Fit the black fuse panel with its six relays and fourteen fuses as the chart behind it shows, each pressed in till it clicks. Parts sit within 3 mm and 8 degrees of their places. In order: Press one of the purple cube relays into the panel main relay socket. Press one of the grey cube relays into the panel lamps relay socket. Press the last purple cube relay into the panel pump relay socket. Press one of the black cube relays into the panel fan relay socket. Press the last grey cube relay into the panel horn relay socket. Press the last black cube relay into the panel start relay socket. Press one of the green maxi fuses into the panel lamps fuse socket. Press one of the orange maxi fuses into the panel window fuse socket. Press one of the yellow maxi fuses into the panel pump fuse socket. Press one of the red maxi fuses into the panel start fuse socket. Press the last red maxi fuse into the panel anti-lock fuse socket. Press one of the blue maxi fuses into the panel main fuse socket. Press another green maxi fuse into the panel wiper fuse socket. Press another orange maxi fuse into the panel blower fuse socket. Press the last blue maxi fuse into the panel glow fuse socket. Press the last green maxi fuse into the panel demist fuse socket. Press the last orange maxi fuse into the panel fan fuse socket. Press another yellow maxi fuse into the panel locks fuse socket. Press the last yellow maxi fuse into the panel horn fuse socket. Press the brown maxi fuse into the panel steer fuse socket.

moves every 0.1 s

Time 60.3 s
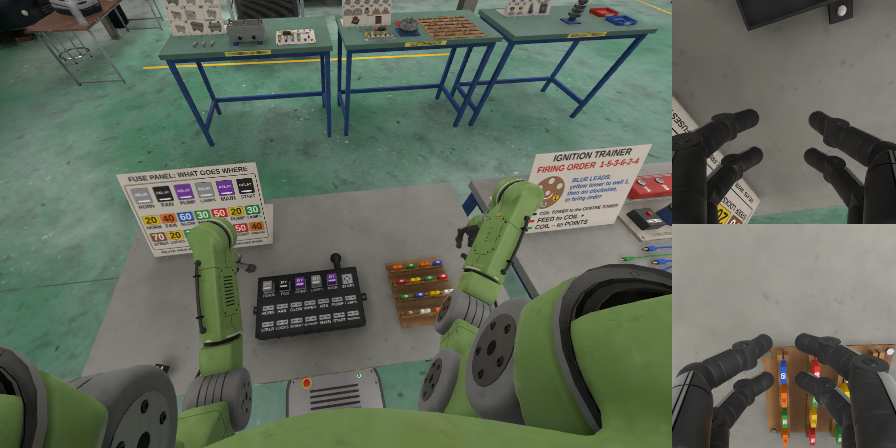C556 R605670341500600500513500401018t519483646i518517647m482517646r482483647e566626277 L416674320478597504479499402040t518528647i518471647m482473646r482527647e449634246 E493556

L450502492495522482500r500501500
L453502484494524486500m500499500
L457501478494527490500
L461501473495528492500
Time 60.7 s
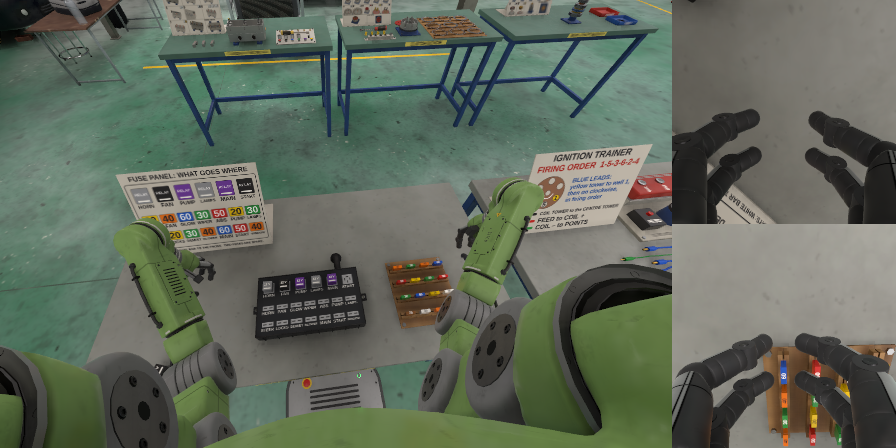C556 R605670341500600500513500401018t519483646i518517647m482517646r482483647e566626277 L399675315499600500451500413040t518528647i518472647m482472646r482528647e440629253 E493556

L465501469494528493500
L470501466493529494500
L473501464493529496500
Re500501501 L474501462493529497500e493483497
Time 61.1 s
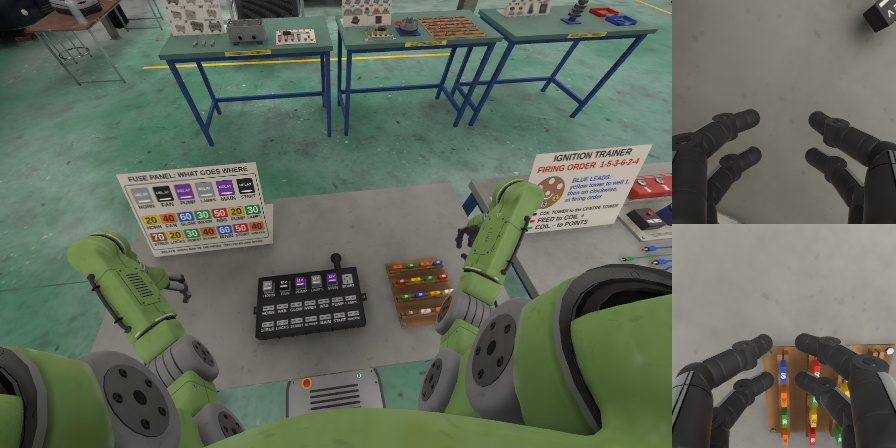C556 R605670341500600500513500401018t519483646i518517647m482517646r482483647e566626277 L384675300509599489416501445040t518528647i518472647m482472646r482528647e434623254 E493556

L477501460494529498500
L481501457499529501500
L488503454505528502500
L501505453510528502500
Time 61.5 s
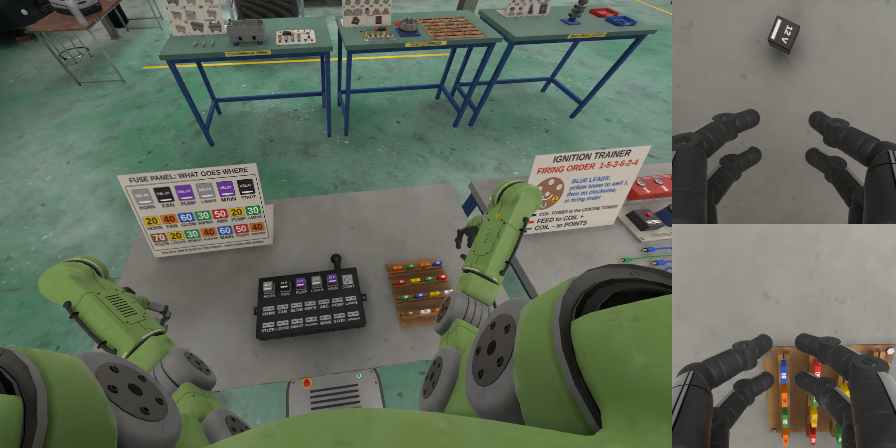C556 R605671341500600500513500401018t519483646i518517647m482517646r482483647e566627277 L376677284504599484402501479040t518528647i518472647m482472646r482528647e437621247 E493556

L514508454511527501500
L518513462509522501500
L516516472507515500500
L510515482503508500500
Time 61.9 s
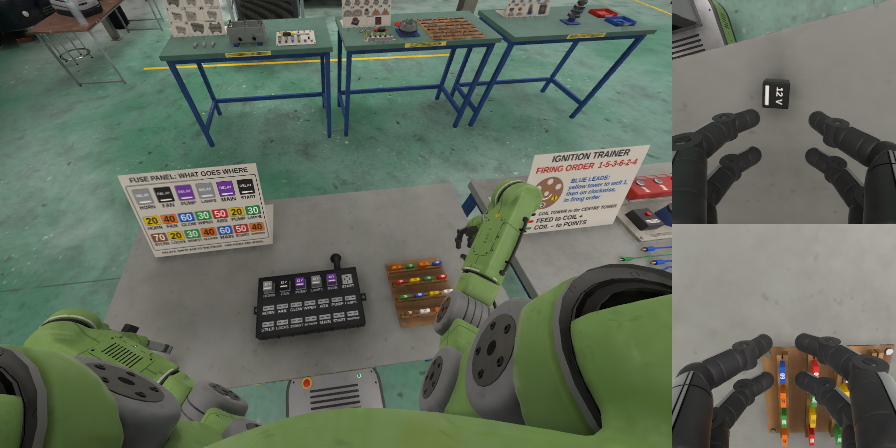C556 R604671341500600500513500401018t519483646i518517647m482517646r482483647e565627278 L381682267500600499401500516040t518528647i518472647m482472646r482528647e451624238 E493556

L505511490
hold
L500501498
hold
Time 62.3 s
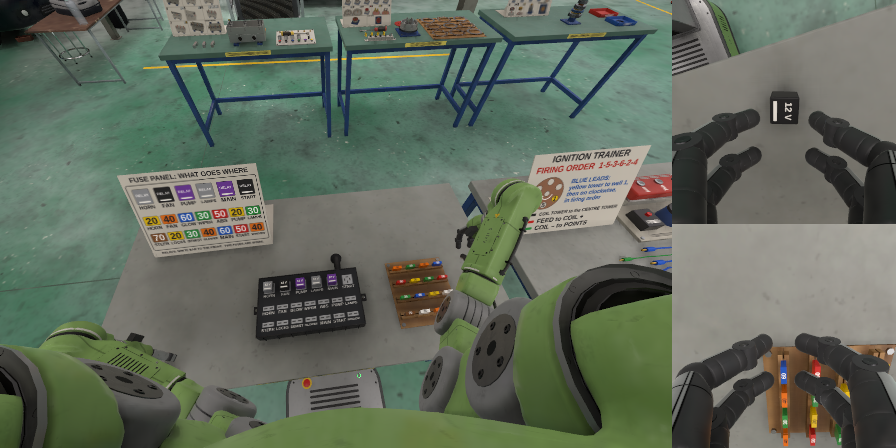C556 R605671341500600500513500401018t519483646i518517647m482517646r482483647e566627277 L382685264500600500402500519040t518528647i518472647m482472646r482528647e454624236 E493556

hold
L500500499
hold
hold
hold
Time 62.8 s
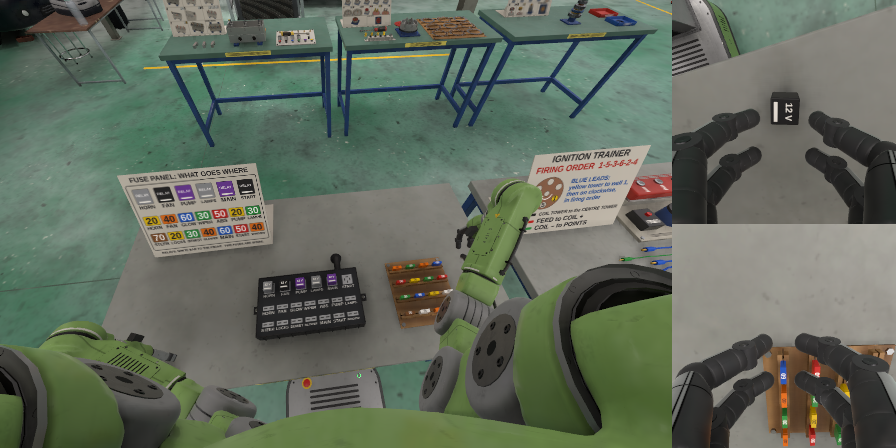C556 R605671341500600500513500401018t519483646i518517647m482517646r482483647e566627277 L382685264500600499402500518040t518528647i518472647m482472646r482528647e454624237 E493556

hold
L500506500
L499512500t500497500i500503500m500502500r500497500
L499515500t500492500i500509500m500508500r500492500
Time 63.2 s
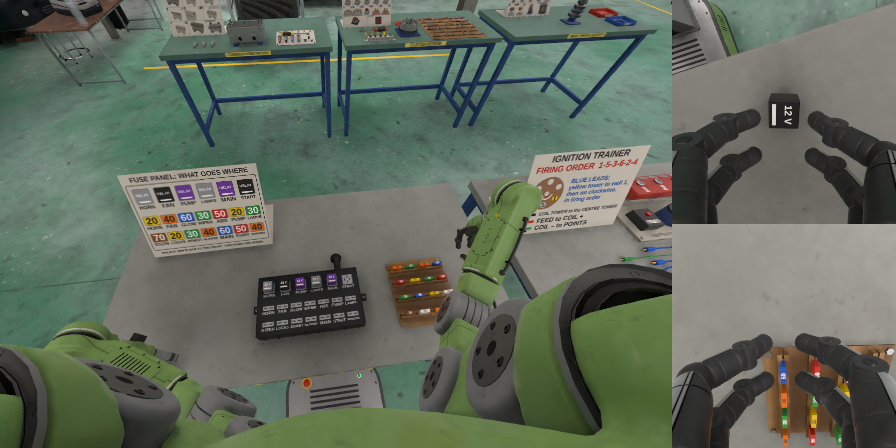C556 R605671341500600500513500401018t519483646i518517647m482517646r482483647e566627277 L382687265500600499402500518038t518527647i518472647m482473646r482527647e454625237 E493556

L500515500501500500500t500488500i500512500m500511500r500488500
L500511499t500489500i500512500m500512500r500488500
L500507498t500496498i500507497m500506498r500493497
L500505499t500488494i500522490m500517492r500483492
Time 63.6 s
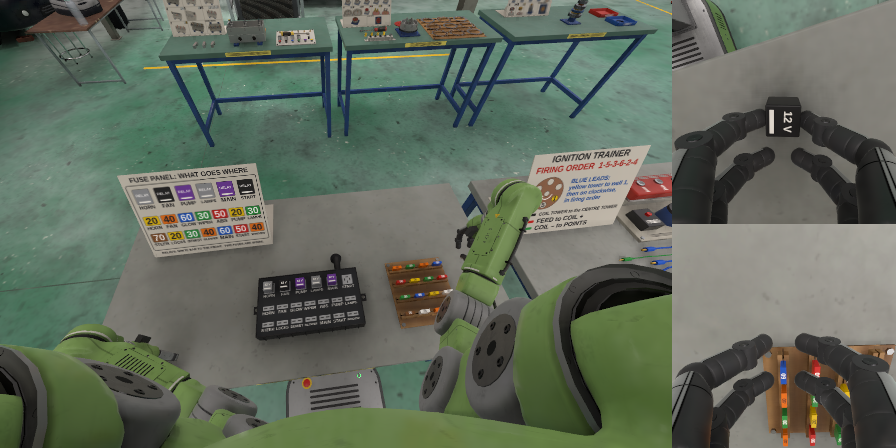C556 R604671341500600500513500401018t519483646i518517647m482517646r482483647e565627277 L382692265500600500402500518023t518519647i518480647m482486645r482513645e454627237 E493556

L500505499t500479489i500534482m500526485r500474485
Lt500476488i500535481m500525485r500475485
Lt500474488i500537481m500520489r500480489
hold
hold
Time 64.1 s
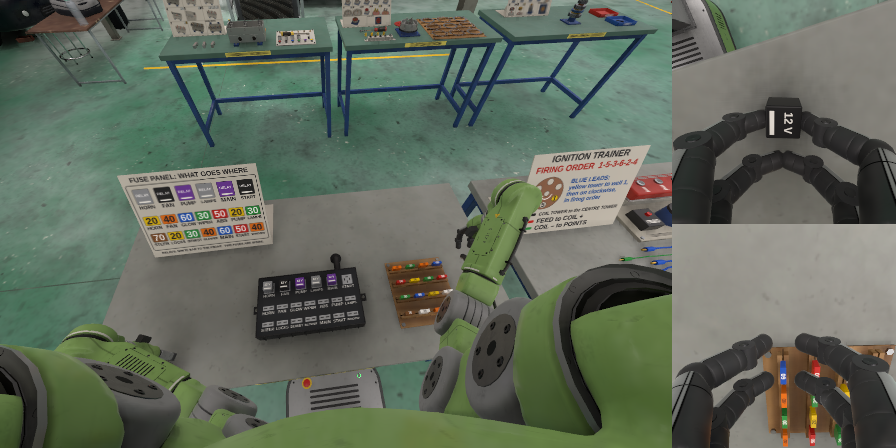C556 R604671341500600500513500401018t519483646i518517647m482517646r482483647e565627277 L382692265500600500402500518021t518518645i518480646m482494641r482505641e453627237 E493556

L500495499
L500486499
L498474500
L496465501
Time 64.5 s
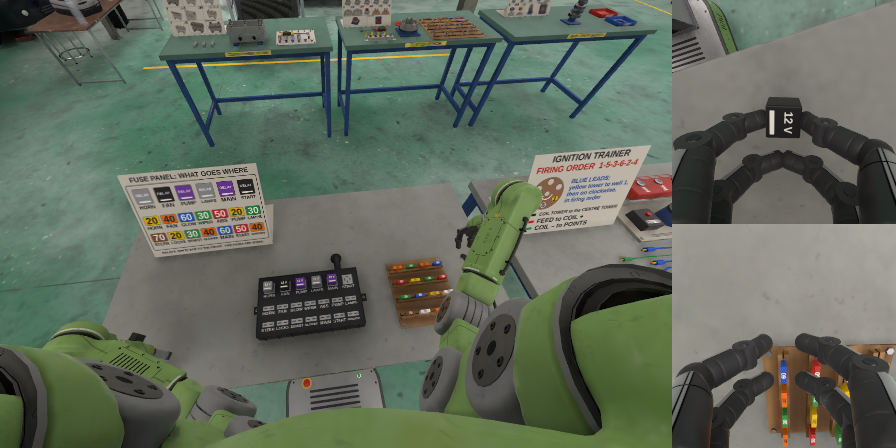C556 R605671341500600500513500401018t519483646i518517647m482517646r482483647e566627277 L382685265499600500402499518021t518518646i518480646m482494641r482505641e454625237 E493556

L488460508
L481462516
L478475528
L482490538
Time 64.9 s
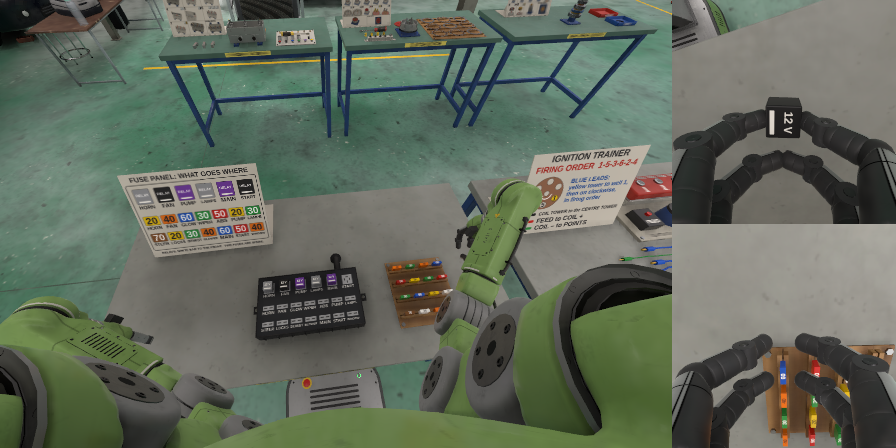C556 R604671341500600500513500401018t519483646i518517647m482517646r482483647e566627277 L374672274500600500402500519021t518518646i518480646m482494641r482505641e445621241 E493556

L499498543
L519499543
L533500540
L539499537
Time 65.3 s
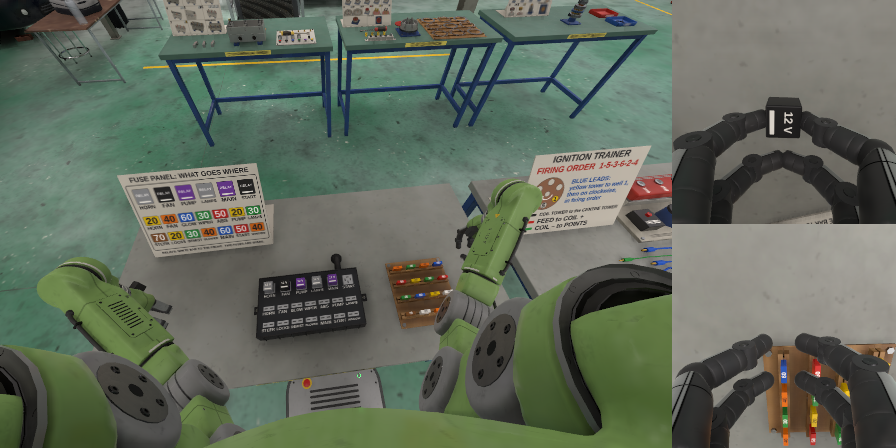C556 R605671341500600500513500401018t519483646i518517647m482517646r482483647e566627277 L383672292499600499402500519021t518518646i518480646m482494641r482505641e442622244 E493556

L541499535
L541500534
L540500533
L539500534
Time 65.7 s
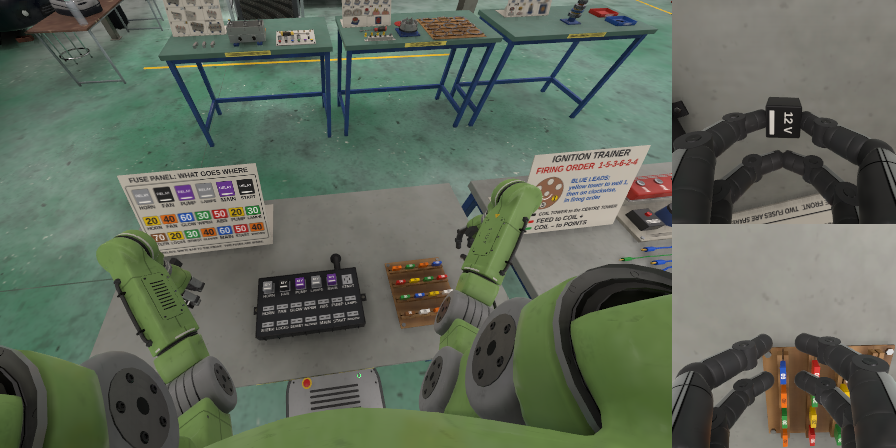C556 R604671341500600500513500401018t519483646i518517647m482517646r482483647e565627277 L398672306499600500402499519021t518518646i518480646m482494641r482505641e444623246 E493556

L540500534
L541500533
L543500531
L544500529
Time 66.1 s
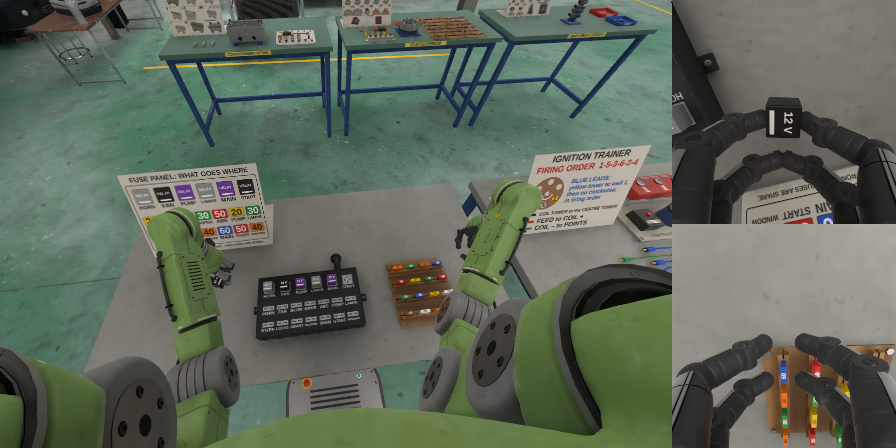C556 R605671341500600500513500401018t519483646i518517647m482517646r482483647e566627277 L415672320499600500402499518021t518518646i518480646m482494641r482505641e445624251 E493556

L546500526
L547499523
L549499519
L550500514500501499500
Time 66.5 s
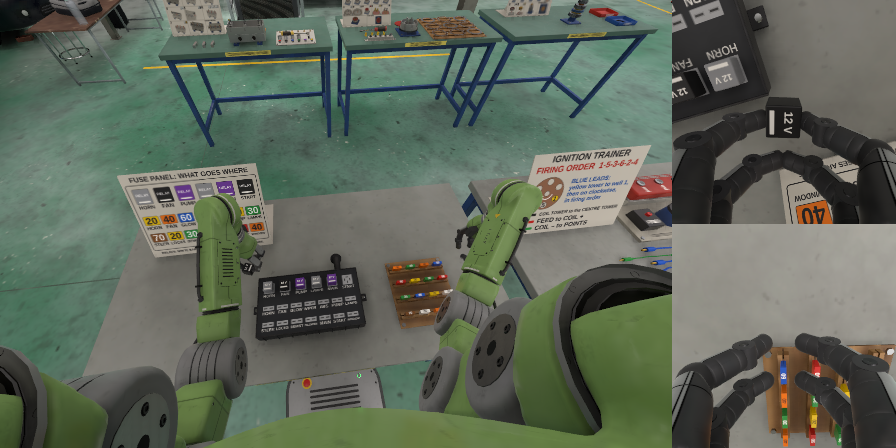C556 R605671341500600500513500401018t519483646i518517647m482517646r482483647e566627277 L438672331499600500402499519021t518518646i518480646m482494641r482505641e448625256 E493556

L553500509500507499500
L554500504501514499500
L556499499501523499500
L557499494500531499500
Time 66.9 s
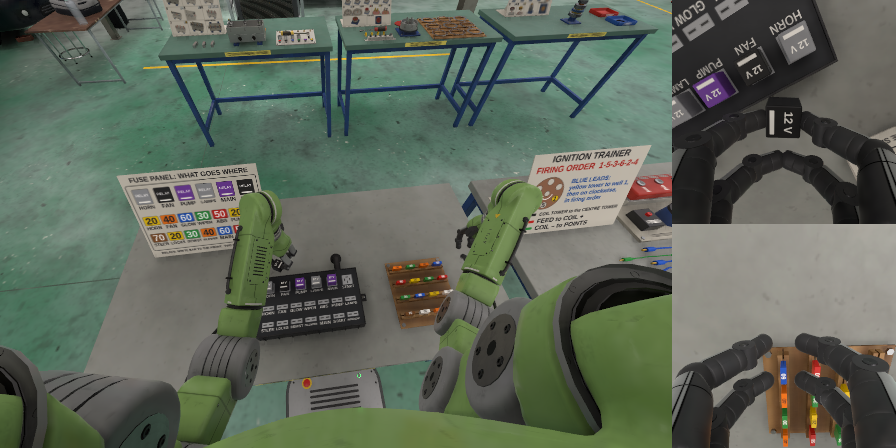C556 R605671341500600500513500401018t519483646i518517647m482517646r482483647e566627277 L458672333499600500407499537021t518518646i518480646m482494641r482505641e453625258 E493556

L557499491500534499500
L557500490500534498500
L556500490500534498500
L555500489500535499500
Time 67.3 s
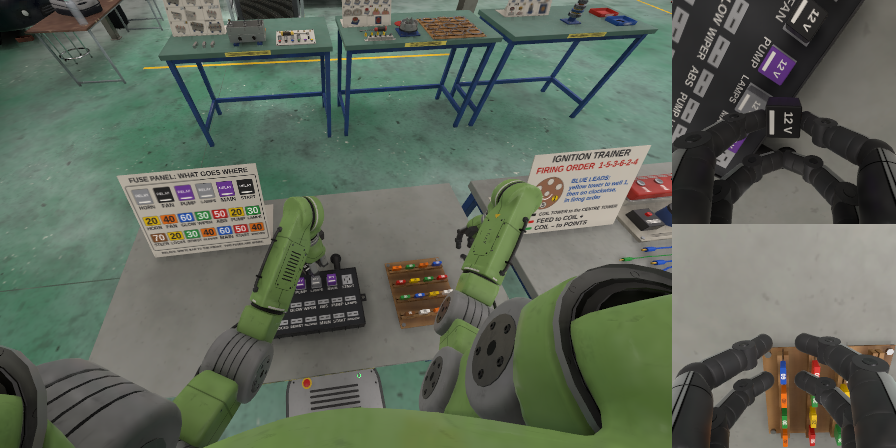C556 R604671341500600500513500401018t519483646i518517647m482517646r482483647e565627277 L486672329499600500441500581021t518518646i518480646m482494641r482505641e458624259 E493556

L555499488500535499500
R499499499 L554500488500533499500
L551503489500527499500
L545507491500520499500
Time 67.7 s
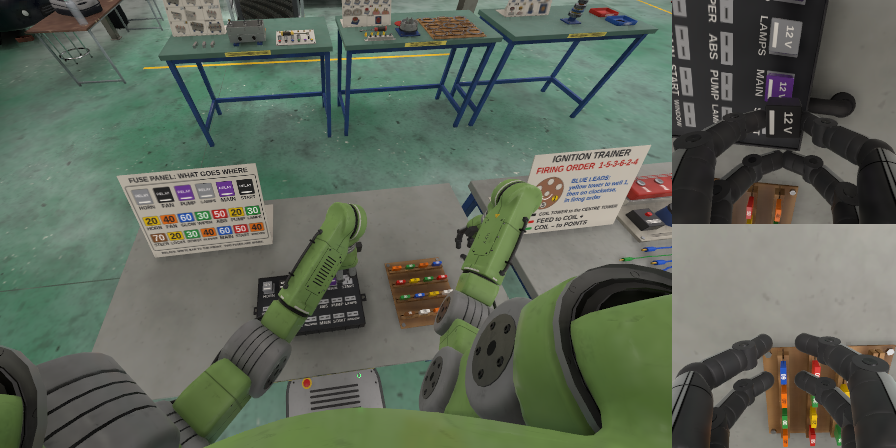C556 R604671341500600500513500401018t519483646i518517647m482517646r482483647e565627277 L508673325499600500481500598021t518518646i518480646m482494641r482505641e466623261 E493556

L530514493500511499500
L515519497
L504515498
L499508499
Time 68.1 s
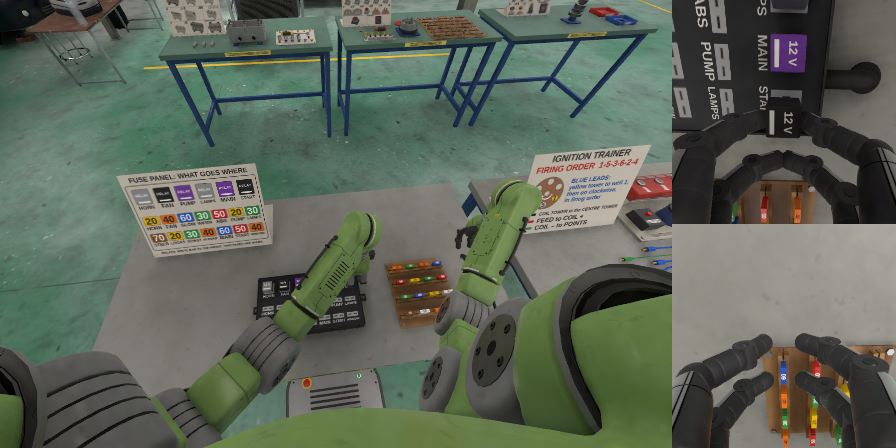C556 R604671341500600500513500401018t519483646i518517647m482517646r482483647e565627277 L515679324499600499487501599021t518518646i518480646m482494641r482505641e469625262 E493556

L498503499501500499500
hold
hold
hold
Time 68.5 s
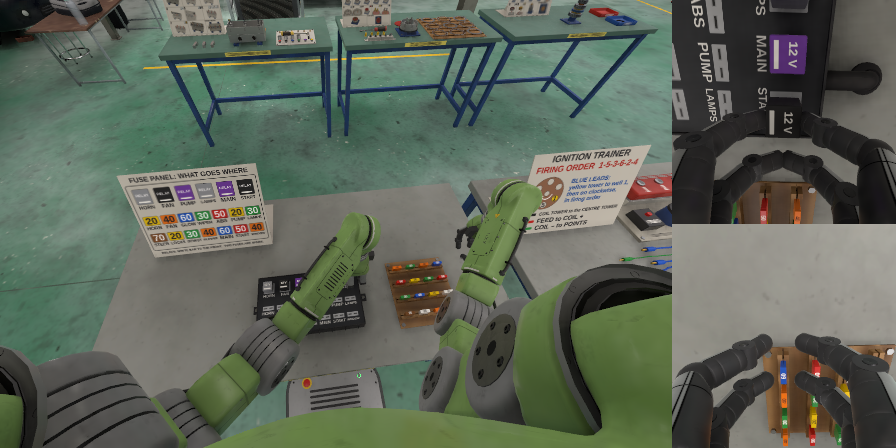C556 R604671341500600500513500401018t519483646i518517647m482517646r482483647e565627277 L515680324500600500487500599021t518518646i518480646m482494641r482505641e469625262 E493556

hold
hold
L499498499
hold
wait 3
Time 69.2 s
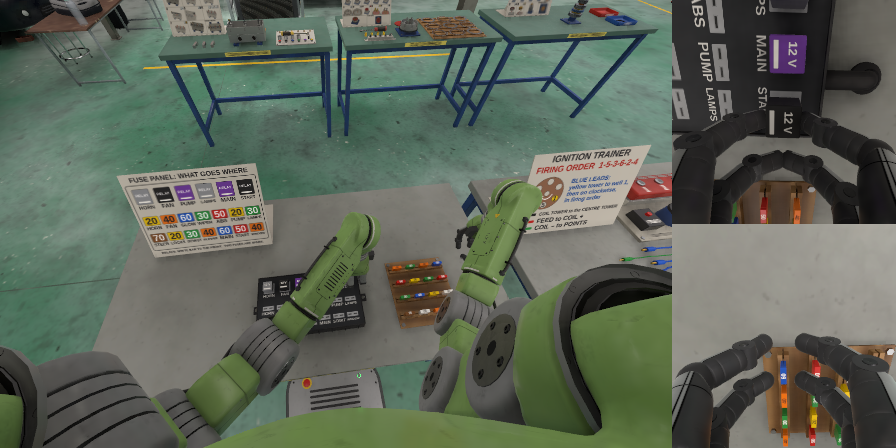C556 R604671341500600500513500401018t519483646i518517647m482517646r482483647e565627277 L515680324500600500487500599021t518518646i518480646m482494641r482505641e469625262 E493556

L498500500
L498501501
L499503500
L499504499
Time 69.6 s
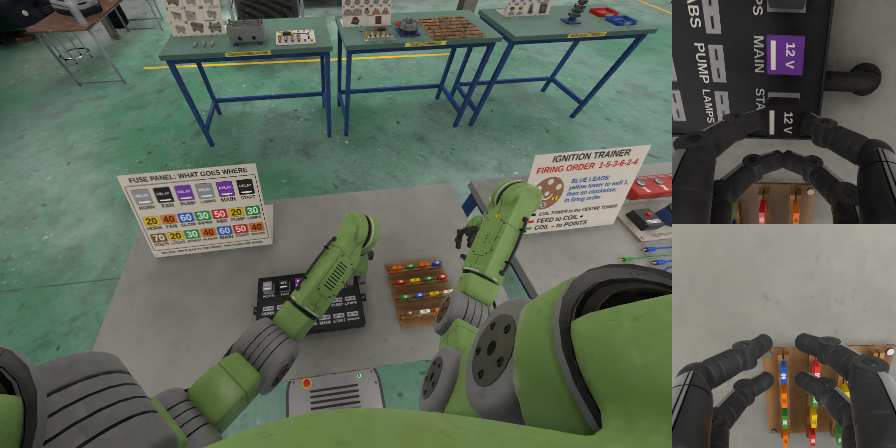C556 R604671341500600500513500401018t519483646i518517647m482517646r482483647e565627277 L514681324500600500487500599021t518518646i518480646m482494641r482505641e469625262 E493556

L499505499
L499505499
L499506499
L499507499
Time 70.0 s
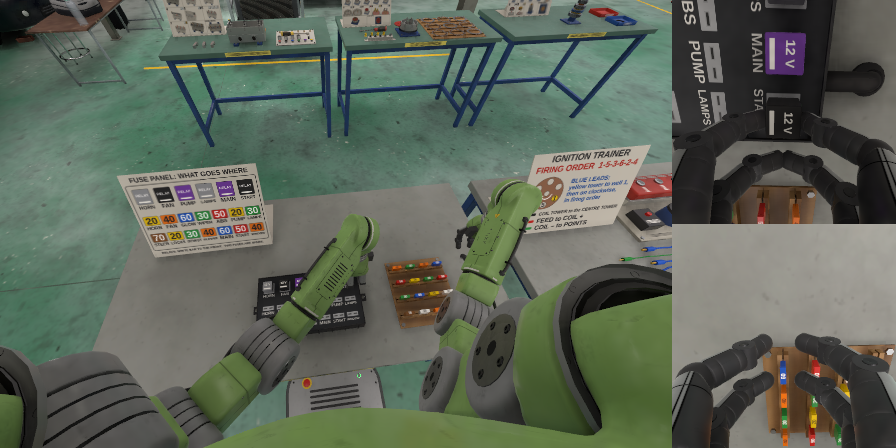C556 R604671341500600500513500401018t519483646i518517647m482517646r482483647e565627277 L515682325500600500487500599021t518518646i518480646m482494641r482505641e469626263 E493556

L498508498
L498509498
L498511498
L498513498
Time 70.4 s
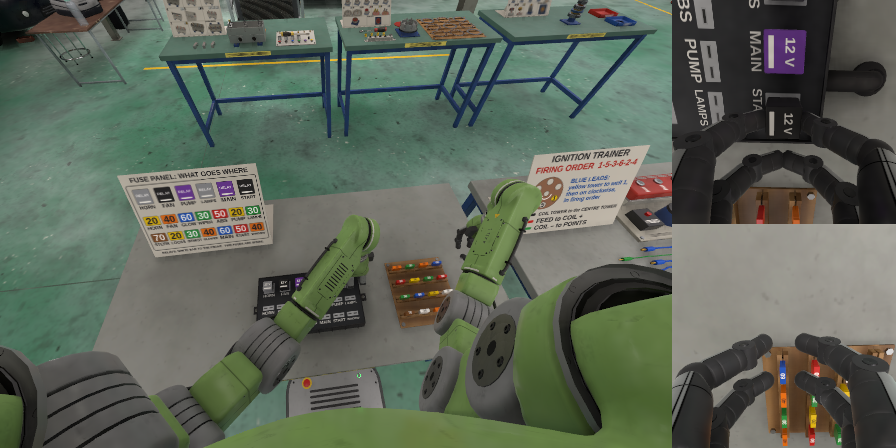C556 R604671341500600500513500401018t519483646i518517647m482517646r482483647e565627278 L515684325499600500487499599021t518518646i518480645m482494641r482505641e469626263 E493556

L497513498
hold
hold
L498507498t500481492i500529488m500515492r500485492
L498504498t500493498i500511497m500505498r500495498
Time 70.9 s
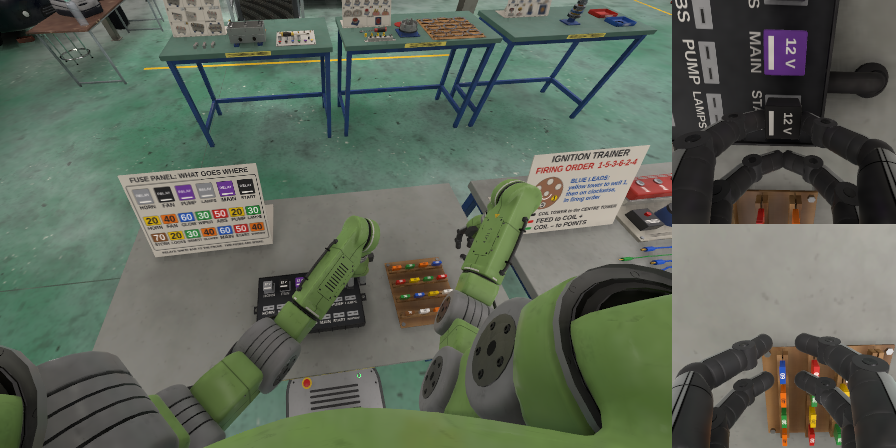C556 R604671341500600500513500401018t519483646i518517647m482517646r482483647e565627278 L515684325499600501487499599021t518517645i518480645m482494641r482505641e469627264 E493556

L498502499t500501500i500500501m500499500r500501500
L498499499t500501500i500499500m500499500
L498491498t500502500i500499500m500499500r500501500
L496482498t500502500m500498500r500502500
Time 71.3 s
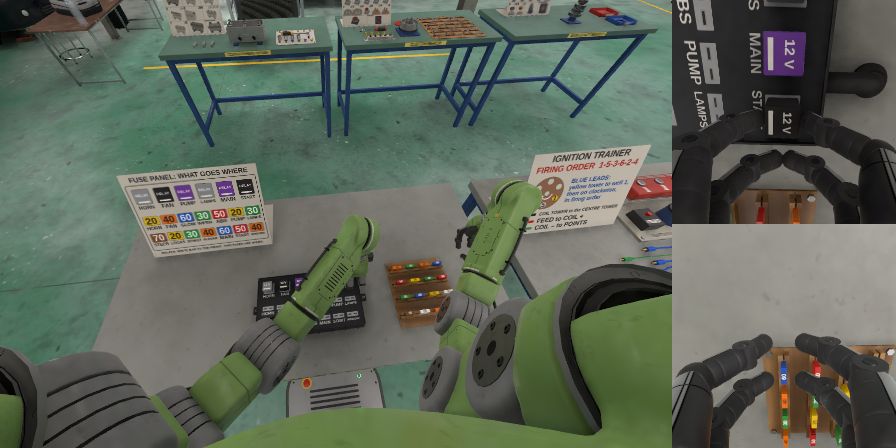C556 R604671341500600500513500401018t519483646i518517647m482517646r482483647e565627277 L514683324499600500487500599026t518520646i518477646m482492642r482507642e469626262 E493556

L482479498t500506500i500496500m500492501r500508501
L466482497t500503501i500498500m500491503r500511503
L454490496t500508501i500493501m500484504r500517504
L448495496t500512500i500488500m500481503r500520503
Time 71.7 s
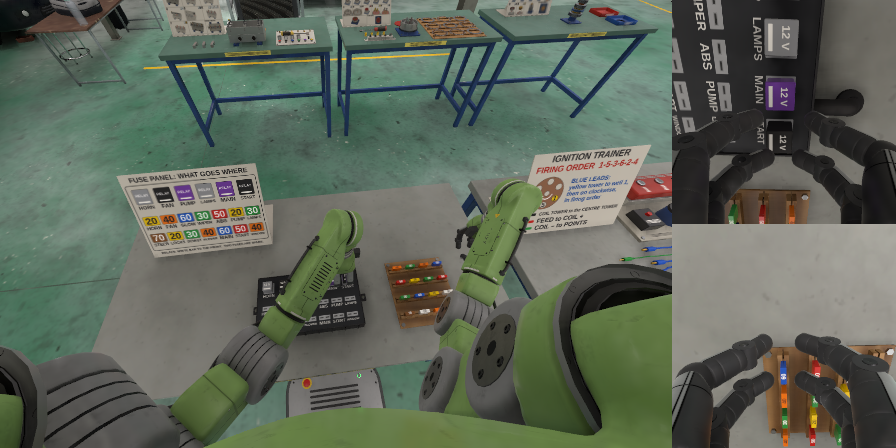C556 R604671341500600500513500401018t519483646i518517647m482517646r482483647e565627277 L502676324500600501487499599035t518525646i518474646m482482645r482518645e463625258 E493556

L447499497t501514500i500486500m500481502r500519502
L447500497t501508500i500492500m500487501r500513501
L447501497r500507500
L447500497m500497500
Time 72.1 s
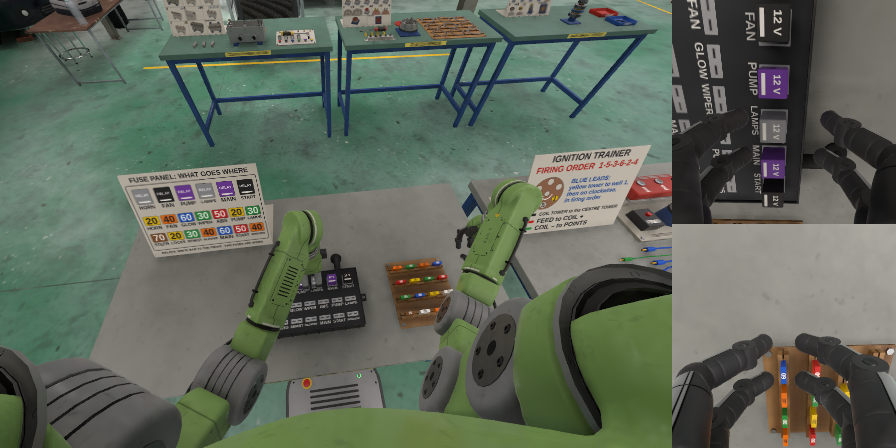C556 R604671341500600500513500401018t519483646i518517647m482517646r482483647e566627277 L480675323501600500487500599059t519538646i518462647m482464647r482536647e455625251 E493556

L447500496r500502500
L446500496m500499500
L446500496
L446500496
